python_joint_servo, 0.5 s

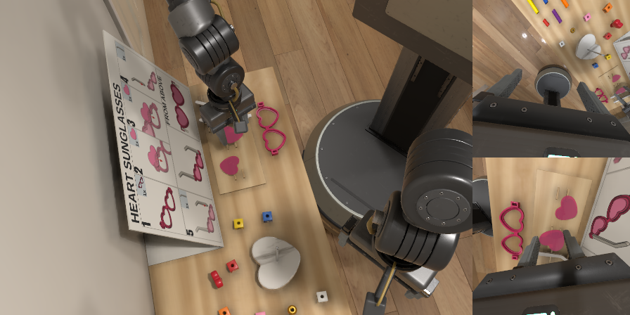R joints 104 40 -123 123 -56 -6 92, 449 -247 837, 7 12 -99, 97 -24 4, 47. L joints 119 18 -106 91 -84 27 160, 545 157 1049, 0 0 -100, 0 -100 0, 110. Torso joints 680. Base. Camera 744 122 1762, -25 -32 -91, -66 75 -8
right.servo_j([1.816, 0.692, -2.153, 2.142, -0.984, -0.107, 1.605])
right.gripper.move(0.047)
left.servo_j([2.071, 0.317, -1.843, 1.586, -1.460, 0.472, 2.800])
left.gripper.move(0.110)
torso.move(0.680)
base.move(0.000, 0.000, 0.000)

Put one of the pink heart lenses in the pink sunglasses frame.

right.servo_j([1.864, 0.577, -2.161, 2.219, -1.011, -0.084, 0.916])
right.gripper.move(0.044)
left.servo_j([2.075, 0.317, -1.842, 1.584, -1.463, 0.476, 2.798])
torso.move(0.678)
base.move(0.000, 0.000, -0.001)
